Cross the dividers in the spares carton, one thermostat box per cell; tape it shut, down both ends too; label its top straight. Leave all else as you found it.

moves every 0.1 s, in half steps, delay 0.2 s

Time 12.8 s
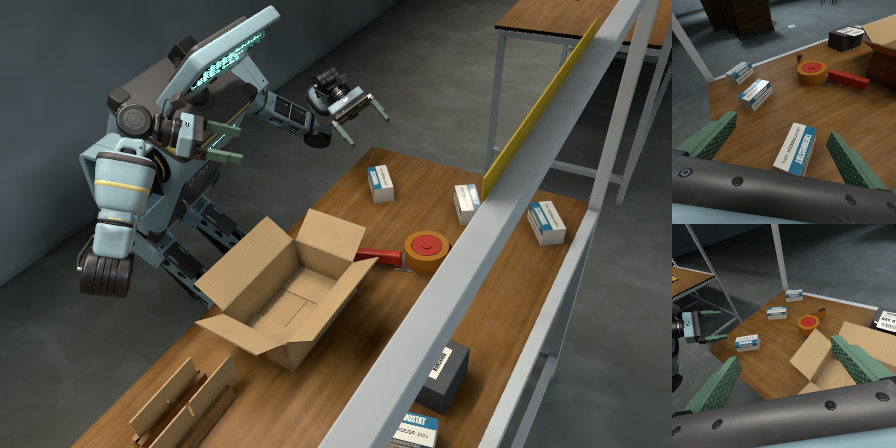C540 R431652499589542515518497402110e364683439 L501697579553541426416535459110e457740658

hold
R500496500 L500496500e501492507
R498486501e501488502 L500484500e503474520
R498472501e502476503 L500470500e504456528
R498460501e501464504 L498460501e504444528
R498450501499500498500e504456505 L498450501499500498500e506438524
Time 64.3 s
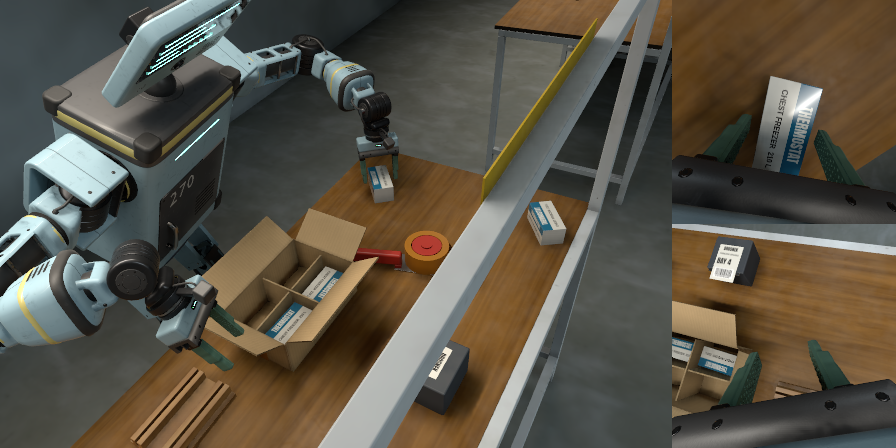C540 R438680385550586494487500401058e336646374 L506731567502598483401500487078e458661636

hold
hold
hold
hold
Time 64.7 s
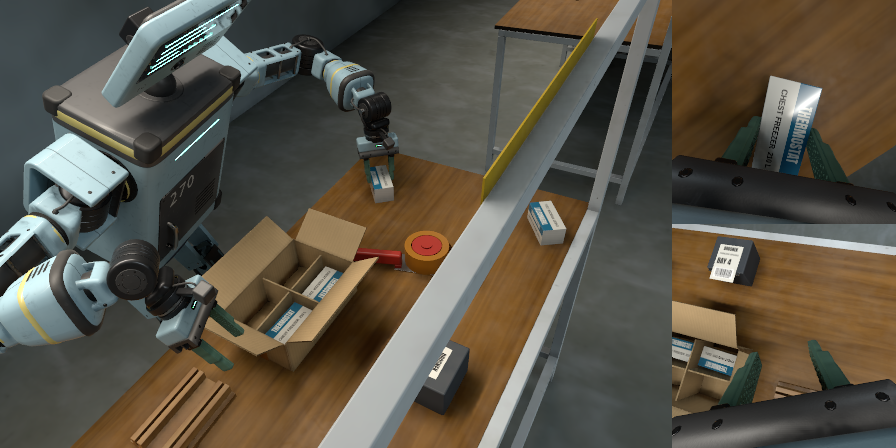C540 R438680385550586494487500401058e336646374 L506731567502598483401500487055e458661636

hold
L500468500
L500432500
L502400499
L498384497
L492378486500504500500
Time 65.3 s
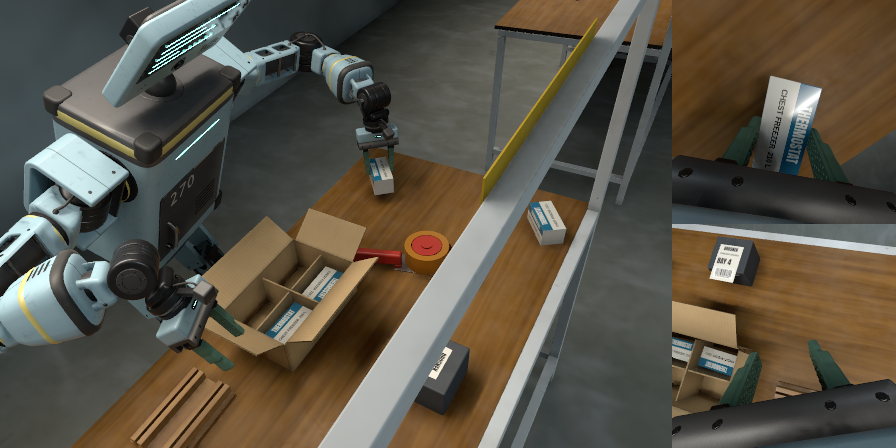C540 R438680385550586494487500401058e336646374 L506718567502598483401500487055e457658637

L482384471500508500500
L467410442501512502500e535496473
L449440415501516502500
L440470400500520500500
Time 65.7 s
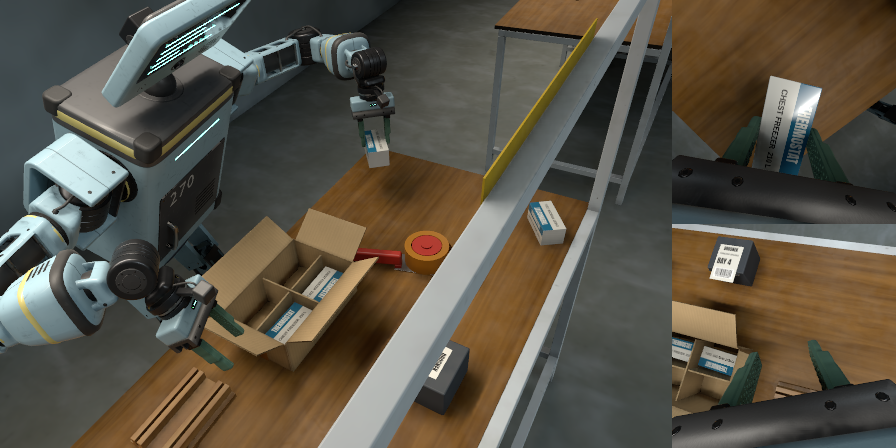C540 R438680385550586494487500401058e336646374 L503696563502598483400501491055e459655636

L436490395498524501500
L435498393498524501500
L435500391500524500500
L435500391500522500500e557516397
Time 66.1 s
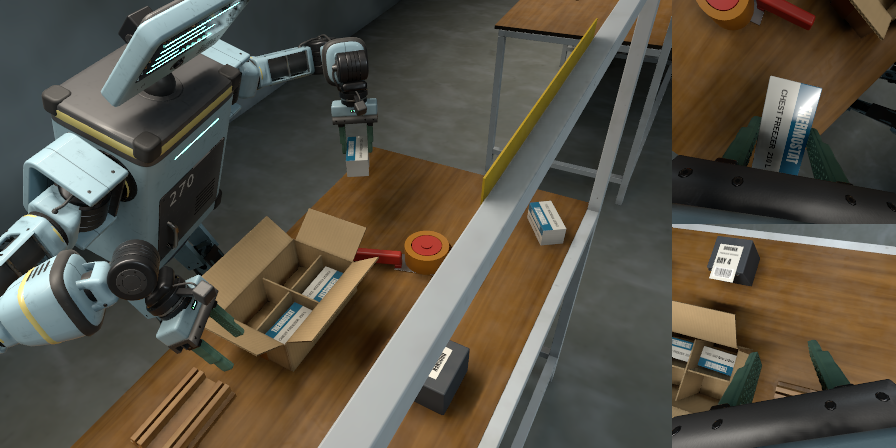C540 R438680385550586494487500401058e336646374 L488690538498599483400500509055e474660619

L434500392500522500500
L434500392498524501500
L434500392498524501500e535496382
L435500393500522500500e526478384
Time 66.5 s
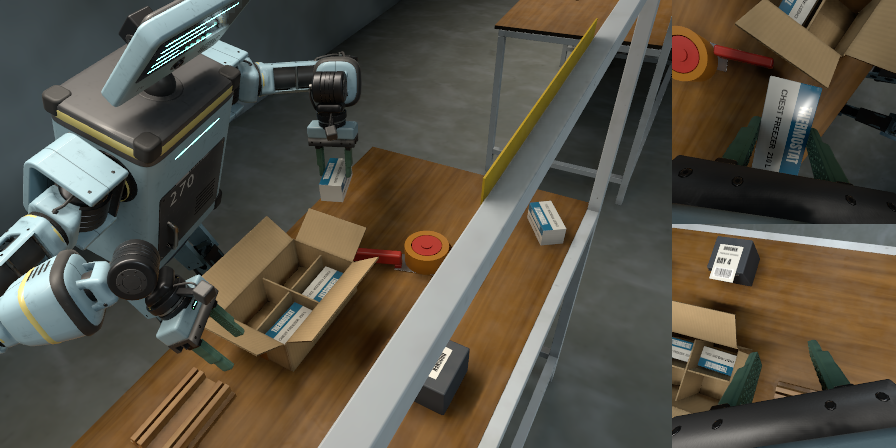C540 R438680385550586493487500401058e336646374 L474690514495599484404500527055e486663594

L435500393500522500500e515482379
L435500393497524500500
L435506396498524501500
L445520409498520501500
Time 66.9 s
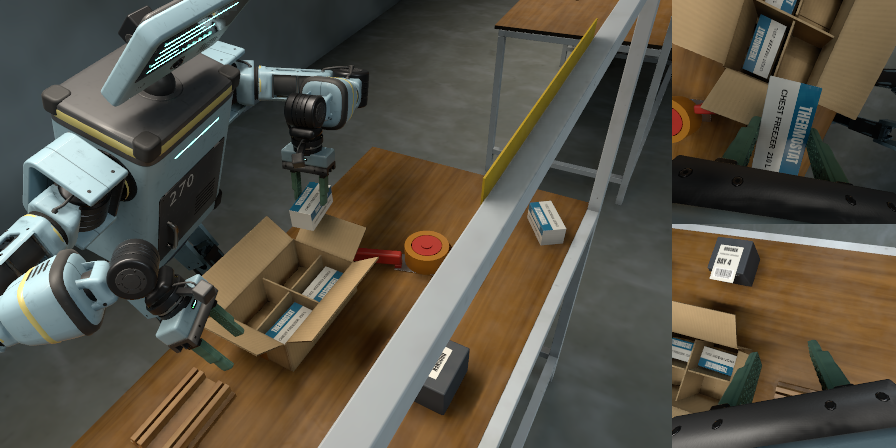C540 R438680385550587493487500401058e336646374 L460690490493599485410500543055e490660567

L455540426499516498500
L474552460
L493554488498502501500
L501534502
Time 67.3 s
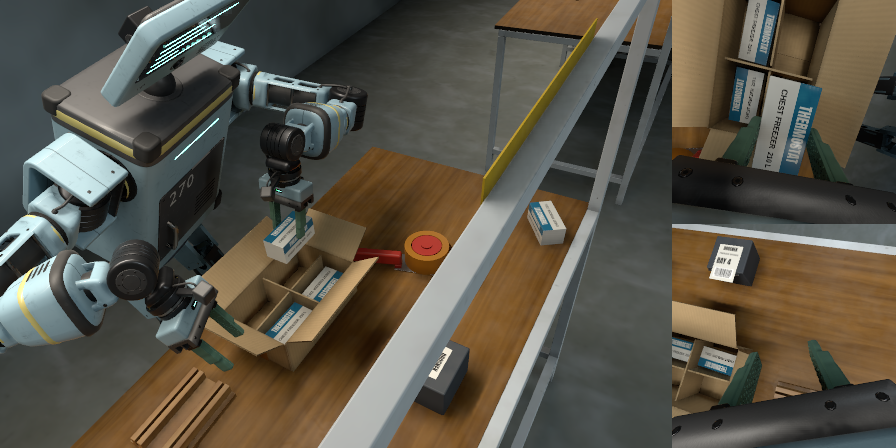C540 R438680384550586494487500401058e336646374 L450698474491599486416500554055e487663549

L502510503
L501500502
hold
L500502500
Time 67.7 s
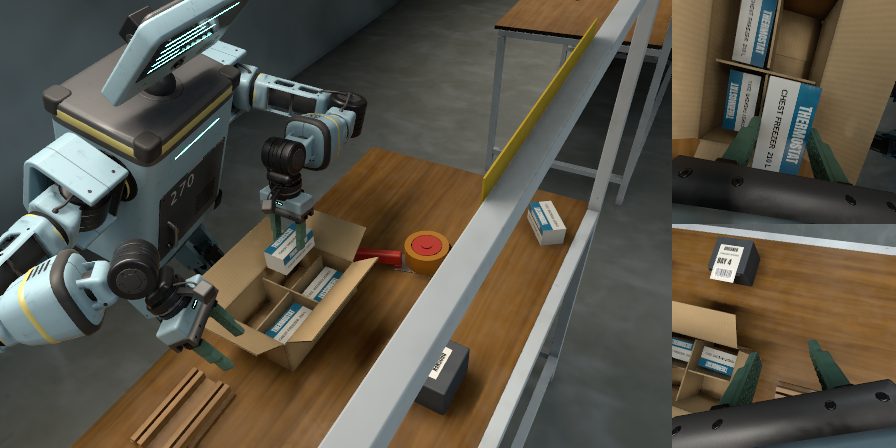C540 R438680385550586494487500401058e336646374 L450702474490598485416500554055e486666550

L500518500
L501536502
L501544502
L502542499
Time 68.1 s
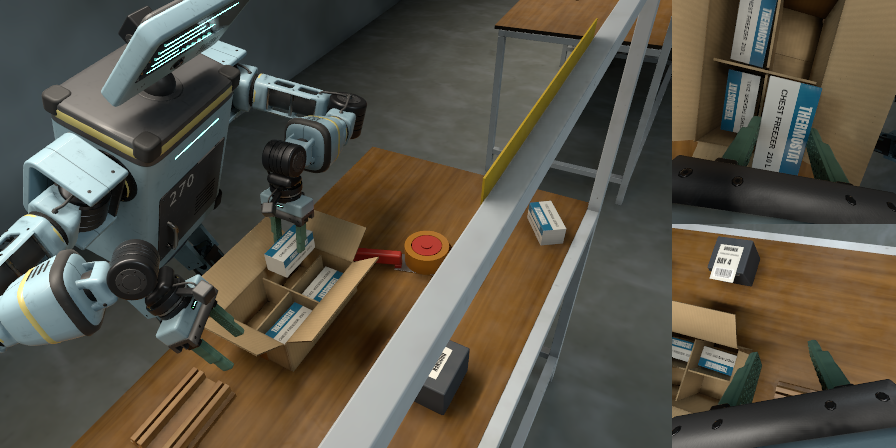C540 R438680385550586494487500401058e336646374 L451707474490598485416500554055e486668551

L509536495
L514528492
L500526500
L483528511
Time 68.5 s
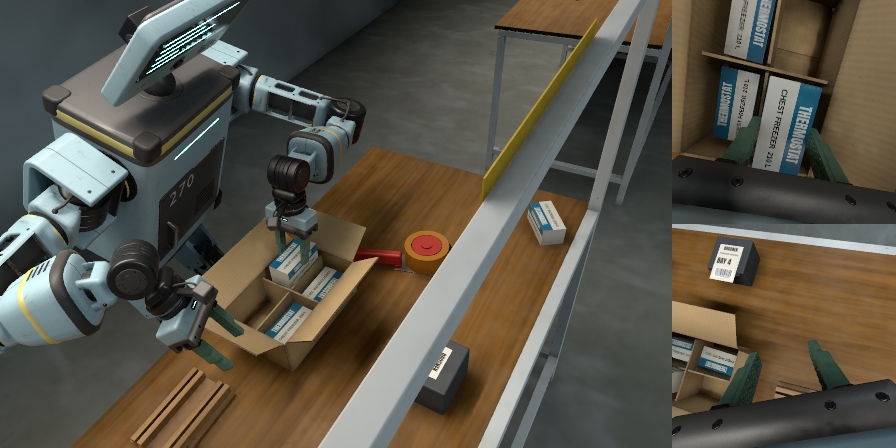C540 R438680385550586494487500401058e336646374 L452715473490598485416500554055e485672552

L486528511
L495526504
L503522498
L508518494
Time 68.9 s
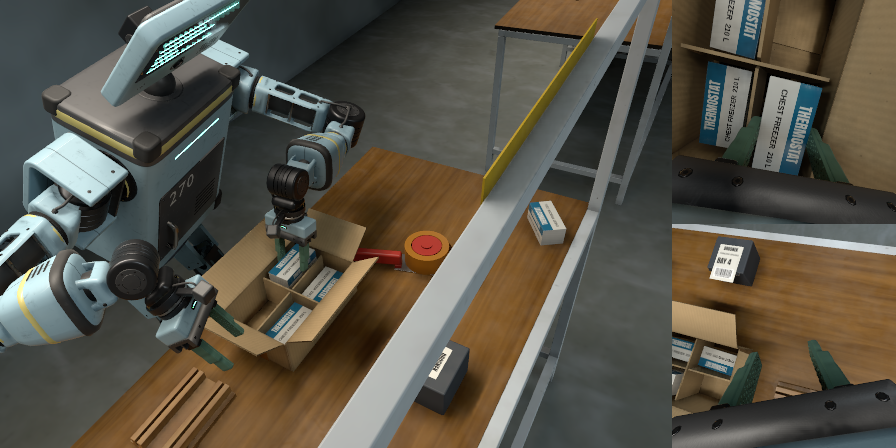C540 R438680385550586494487500401058e336646374 L450721474490598485416500554055e484676553

L506522495
L502526499
L498518501
hold
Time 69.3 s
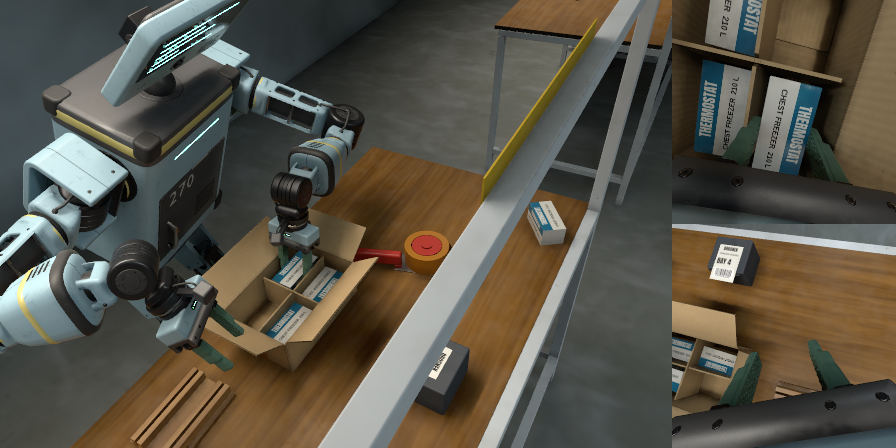C540 R438680385550586494487500401058e336646374 L451726473490598485416500554055e483678554

hold
L501502502500500500510
L501502502500500500503
L500502500
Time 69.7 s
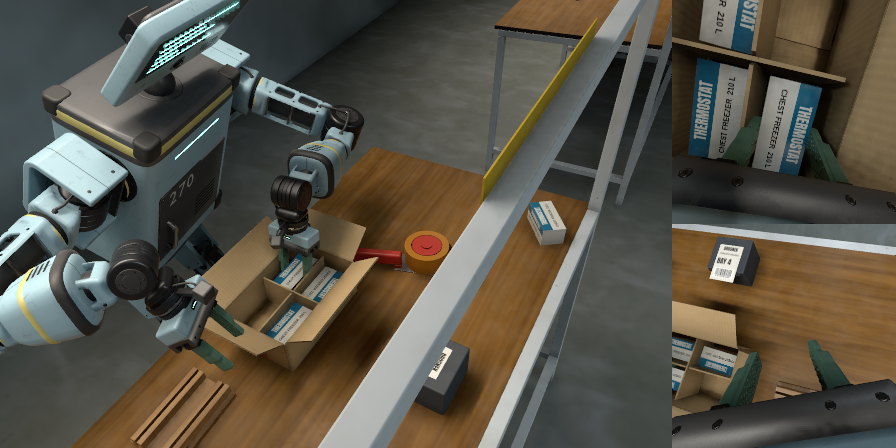C540 R438680385550586494487500401058e336646374 L451727474491598485416500554063e483678554

hold
hold
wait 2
L500476500
L500450500
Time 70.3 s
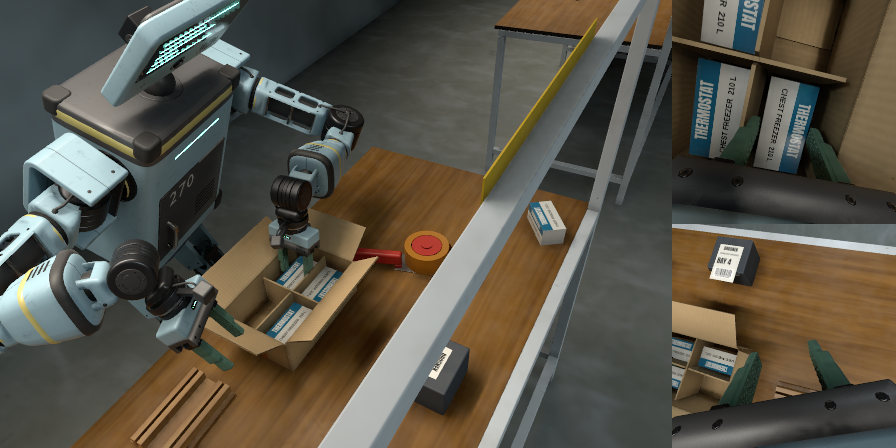C540 R438680385550586494487500401058e336646374 L451727474491598485416500554058e483678554

L500424497
L499410498
L500404500
L500410500
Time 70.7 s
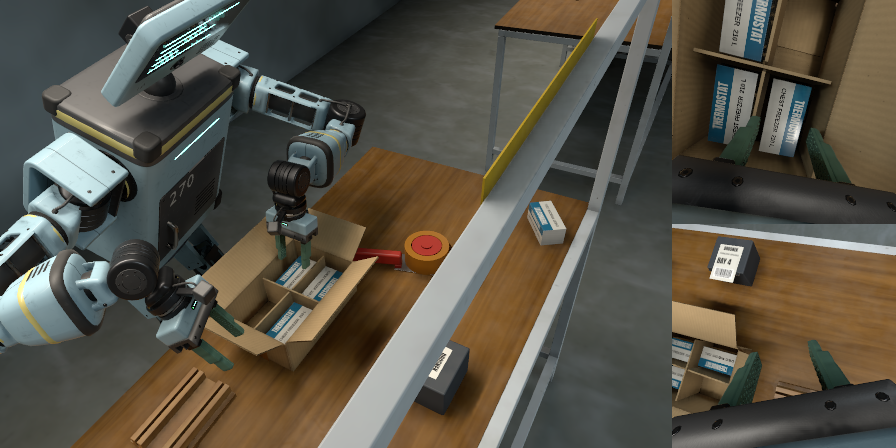C540 R438680385550586494487500401058e336646374 L451711473491598485416500554058e485671552

L500430500
L500452500
L500476500
hold
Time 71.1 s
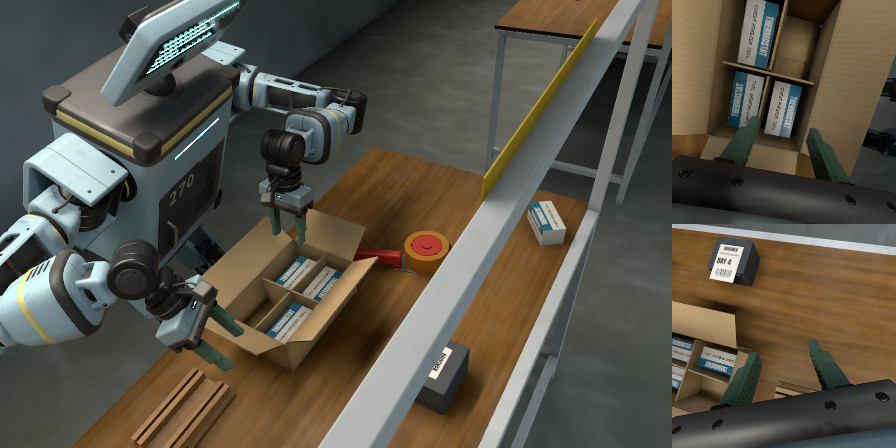C540 R438680385550586494487500401058e336646374 L451696474491598485416500554058e487662549

hold
hold
B500501497
B501505489
B502511477
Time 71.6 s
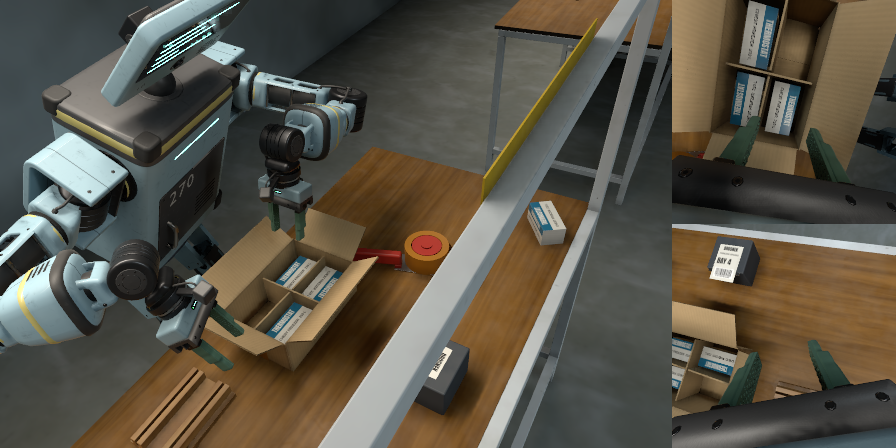C540 R438680384550586493487500401058e336646374 L451695473491598485416500554058e487662549

B502516464
B503521453
B504525444
B505529437
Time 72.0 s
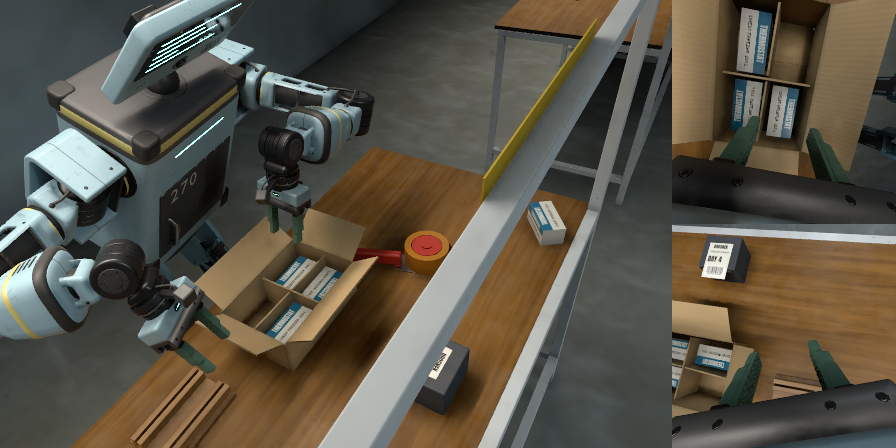C540 R427680384549586488477500403058e325646384 L450695471489598486422500562058e493662543

B505531431
B505532427
B506533425
B506533425
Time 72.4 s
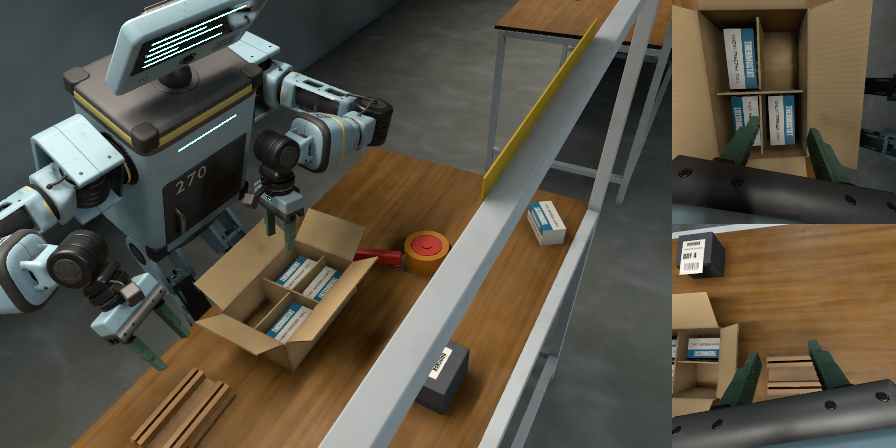C540 R409680386546586480460500408058e310646401 L447695468487598488434500575058e501662532

B506532427
B505530432
B505528438
B504525446
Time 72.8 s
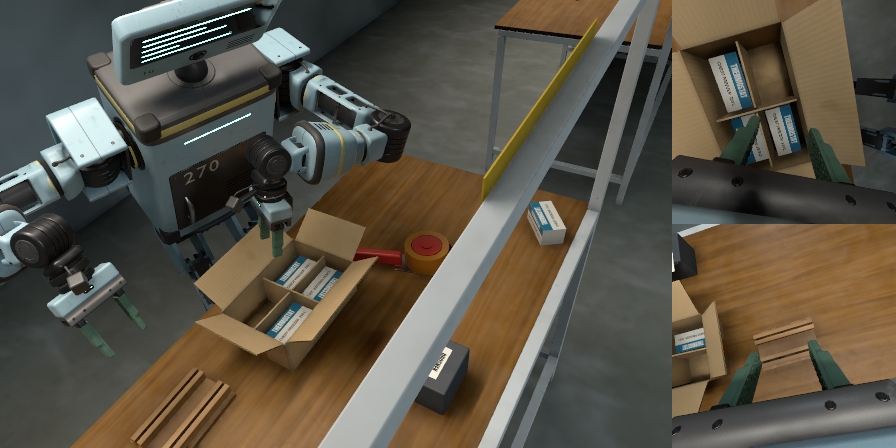C540 R384680394540586469438500421058e291646437 L441695464484598492455500589058e511662510

B503520456
B502514467
B501509478
B501504490
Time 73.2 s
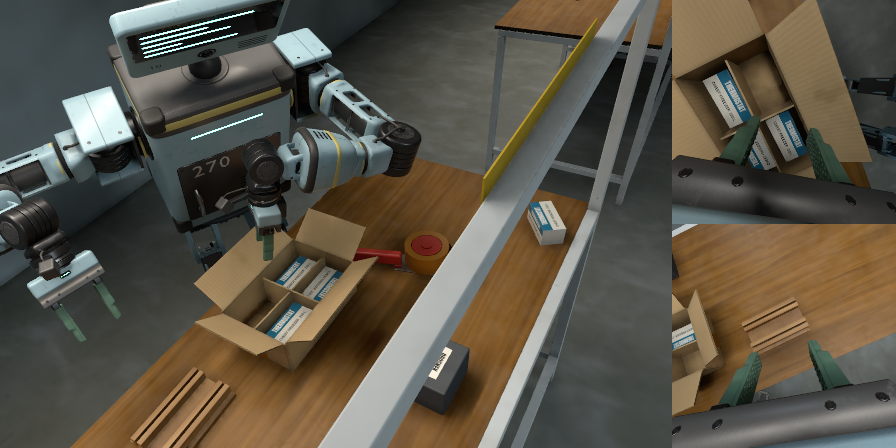C540 R372680402535586463428500431058e286646457 L438695462483598494468500595058e514662498

hold
hold
hold
hold
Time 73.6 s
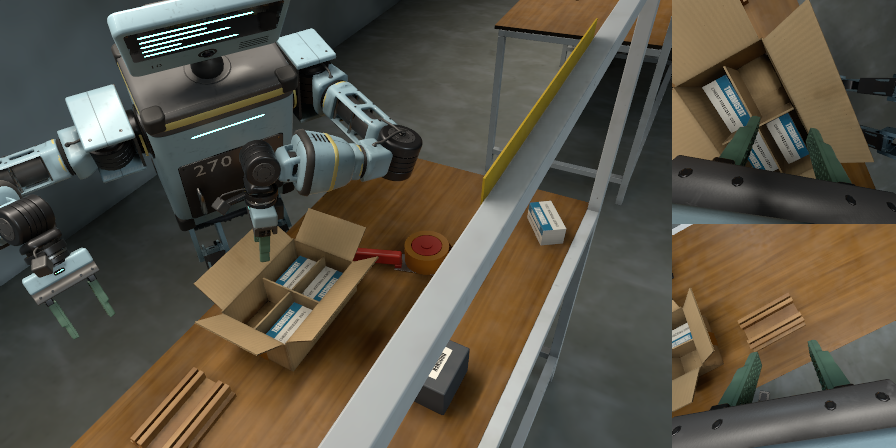C540 R370680402534586463426500432058e285646460 L438695462483598495470500595058e514662497

hold
hold
hold
L529502508498494501520
L565502518497486500500
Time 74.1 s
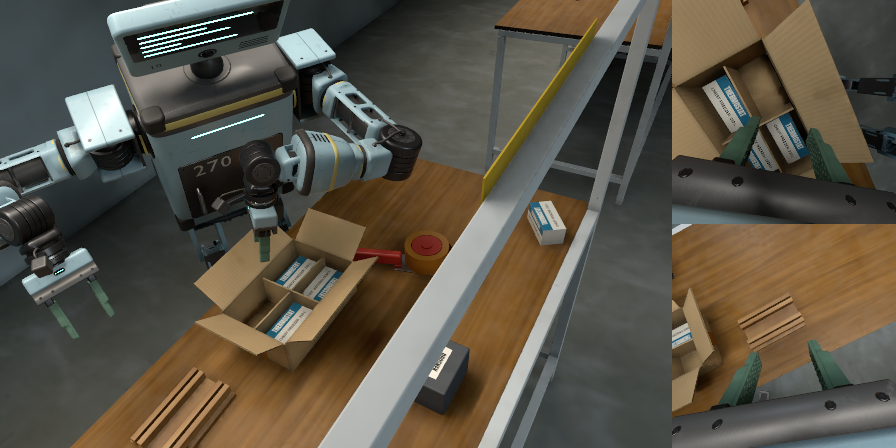C540 R370680402534586463426500432058e285646460 L438695462483598495470500595058e514662497

L594502526494480499500
L610504531494476499500
L617506533496474501500
L617506533496474501500
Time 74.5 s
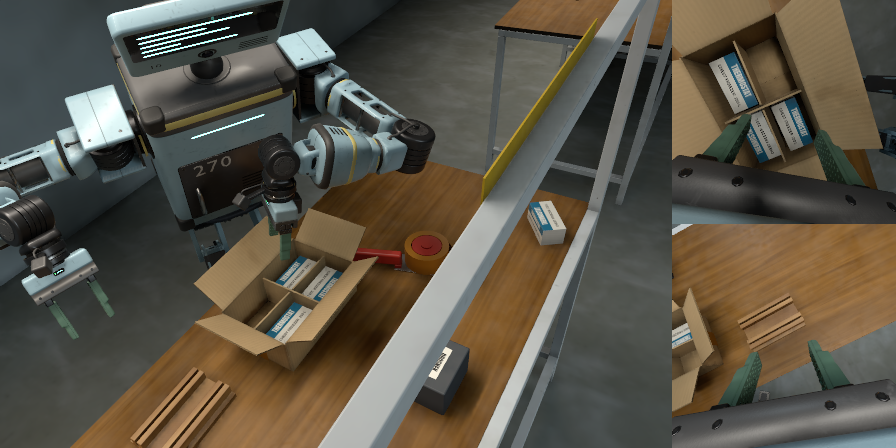C540 R370680402534586463426500432058e285646460 L453695466484598489459503591078e529663511

L617504533494474499500
L620504534494474499500
L620506534494474499500
L619504532494474499500
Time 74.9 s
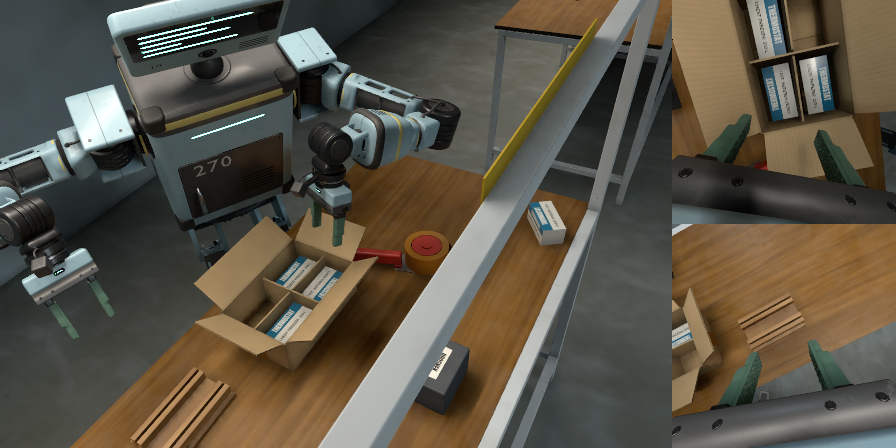C540 R370680402534586463426500432058e285646460 L479696474487598482442507581078e544663536

L617504533494474499500
L618504535494474499500
L620504534494472499500e507468611
L619504532494474499500e499466600
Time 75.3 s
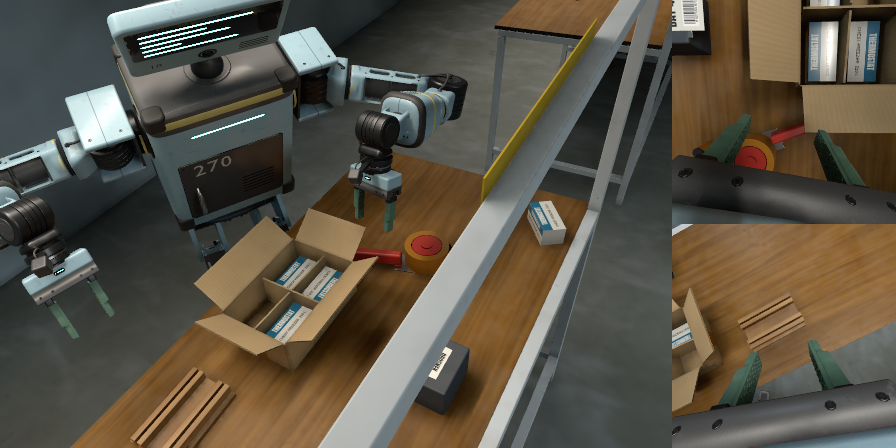C540 R370680402534586463426500432058e285646460 L505697482491597476427510567078e549659563

L620504534494474499500e493468592
L620504534494474499500
L618506535494474499500
L620504534494474499500
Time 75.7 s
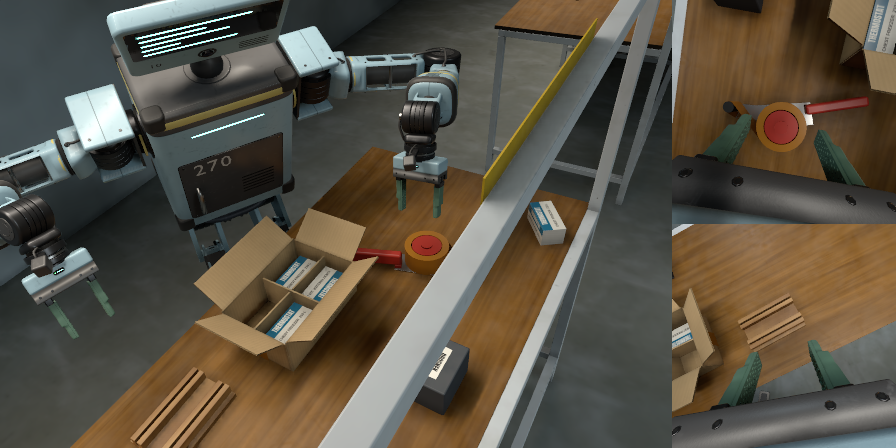C540 R370680402534586463426500432058e285646460 L532698490497595470415513550078e548652583

L620504534494472499500
L620504534493472501500
L621504535494474499500
L619504536494474499500
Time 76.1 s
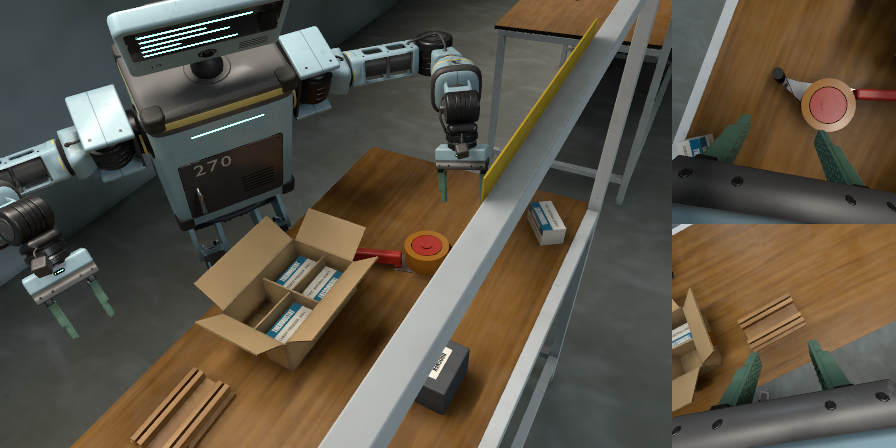C540 R370680402534586463426500432058e285646460 L558699498503594466406514531078e545648593

L618504535494474499500
L618504535494474499500
L617506533494474499500
L610504531494476499500
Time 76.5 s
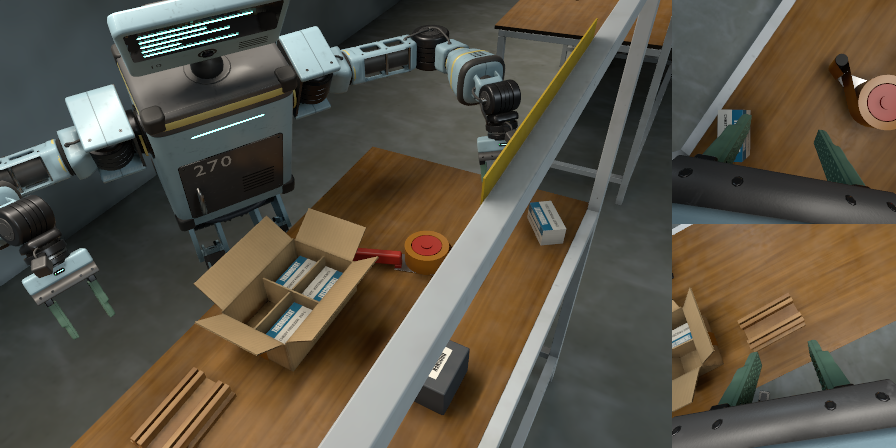C540 R370680402534586463426500432058e285646460 L585700506510592463402515511078e544648595

L588504525496480498500
L561502516496486498500
L531502507499492498500
hold
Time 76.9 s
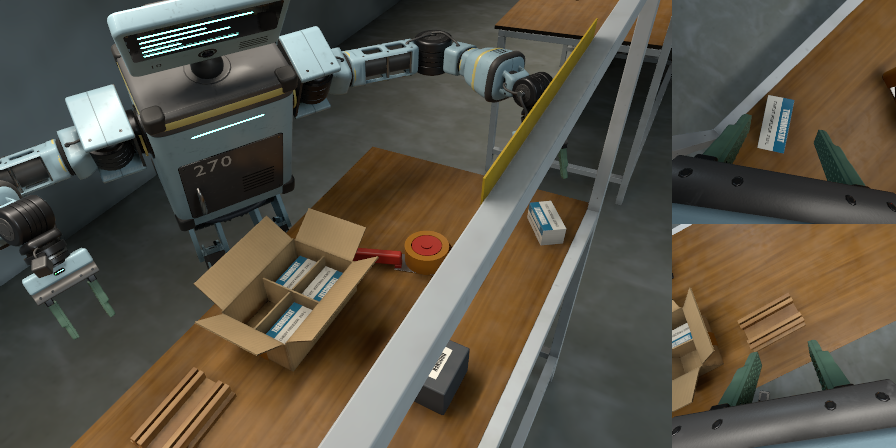C540 R370680402534586463426500432058e285646460 L606701513516591462401515494078e546650591

hold
hold
L500528500508500507500
L499560498518502514500
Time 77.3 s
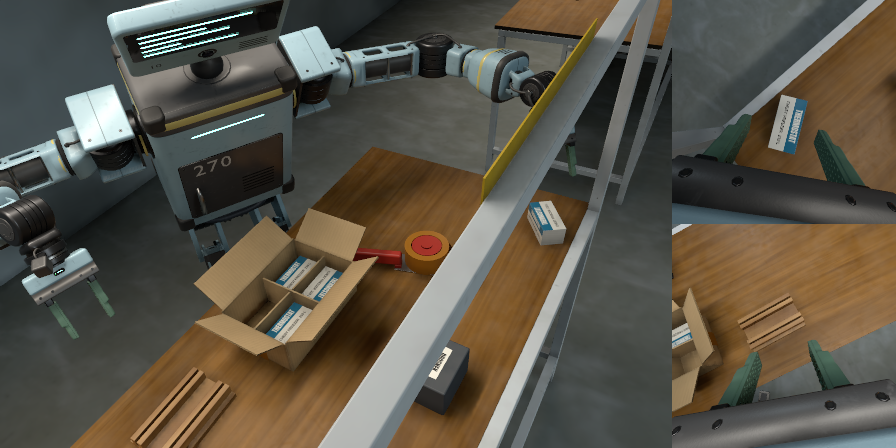C540 R370680402534586463426500432058e285646460 L609701513518591462402516492078e546650590

L498586494525504519500e513530432
L499596496529502521500e511536416
L499584498521502514500
L497570500512500509500
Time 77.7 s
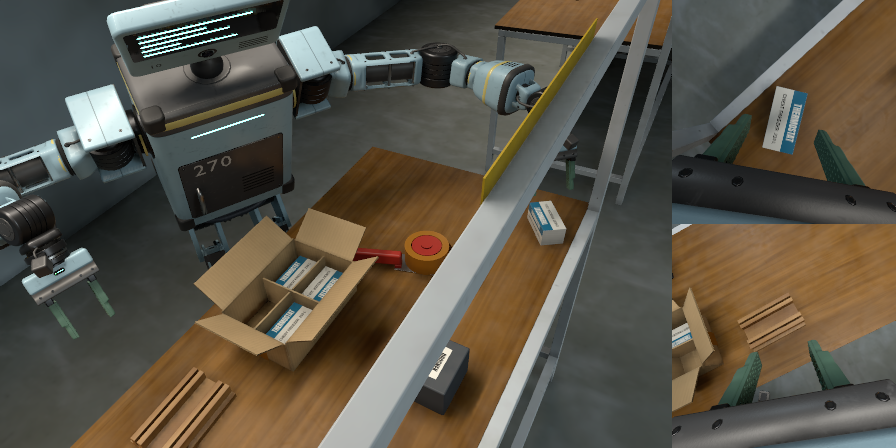C540 R370680402534586463426500432058e285646459 L609715513506596475400505495078e549657576

L500550503
L500538500
L500520500
L500506500
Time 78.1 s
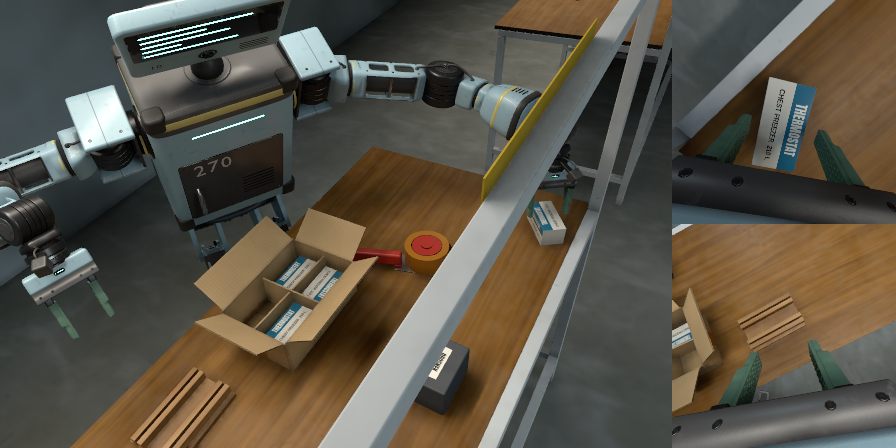C540 R370680402534586463426500432058e285646460 L608730513501598482400500496078e549662570

L500500500
hold
L500500500500500500473
hold
hold
